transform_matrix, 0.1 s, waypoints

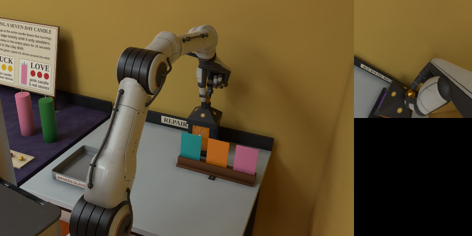R 790 102 1096, -1 -1 -100, 100 5 -1, 10, tips 23 45 176, 22 88 178, 10 63 90, -14 60 80, -31 59 72. Base. Camera -410 -451 1667, 77 44 -45, 51 -86 4
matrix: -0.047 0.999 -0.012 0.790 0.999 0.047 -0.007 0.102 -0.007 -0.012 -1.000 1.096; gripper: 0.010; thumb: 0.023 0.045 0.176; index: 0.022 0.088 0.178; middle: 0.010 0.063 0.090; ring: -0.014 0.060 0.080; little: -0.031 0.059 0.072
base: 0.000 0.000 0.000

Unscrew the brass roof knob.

matrix: -0.347 0.938 0.000 0.790 0.938 0.347 0.005 0.100 0.004 0.001 -1.000 1.096; gripper: 0.000; thumb: 0.023 0.059 0.173; index: 0.024 0.073 0.174; ring: -0.014 0.062 0.079; little: -0.030 0.058 0.073
base: 0.000 0.001 0.000
